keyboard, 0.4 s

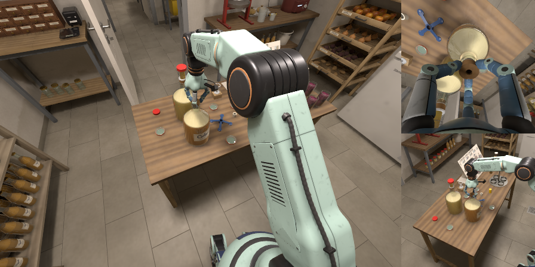R -21 495 548, -2 100 0, -92 -2 -40, 30, tips 0 -21 145, 20 13 145, -21 13 145. Base. Camera 774, 0 80 59, 100 0 0

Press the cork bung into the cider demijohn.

> r13 x5 thumb 0 -29 17 index 36 22 26 middle -35 22 26
